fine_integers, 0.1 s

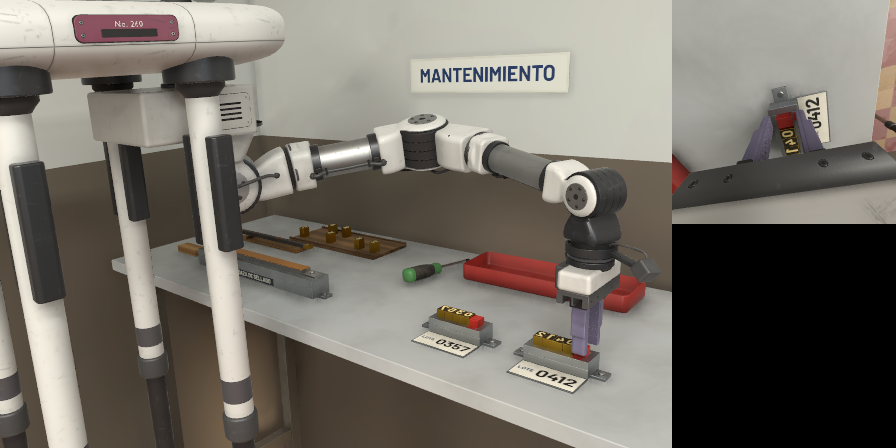R 464 -569 51, 0 1 -100, -100 -7 0, 34. Base. Camera -375 -974 476, 64 72 -25, 74 -67 -5
46417,-56889,5093,-22895,21406,62,3374,0,0,0

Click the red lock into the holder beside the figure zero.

46418,-56878,8389,-22895,21403,78,3374,-2,2,0
